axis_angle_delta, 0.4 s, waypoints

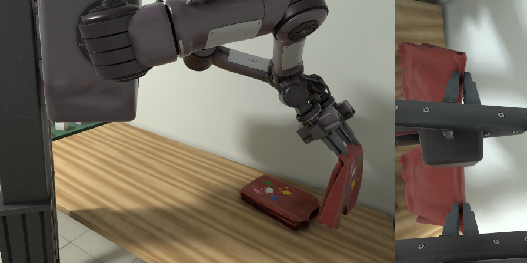R 684 -194 285, 62 -46 -63, 32 -59 74, 6. L 781 -147 285, 50 -56 -66, 32 -59 74, 7. Base. Camera 13 -706 581, 38 85 -37, 92 -36 12

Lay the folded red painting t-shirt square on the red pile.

right position: 0.1 0.0 -4.9; rotation: -0.89 -0.09 -0.45 0.1; gripper: 0.7
left position: 0.1 0.0 -5.0; rotation: -0.39 -0.90 0.18 0.1; gripper: 0.7
base: 0.0 0.0 0.0
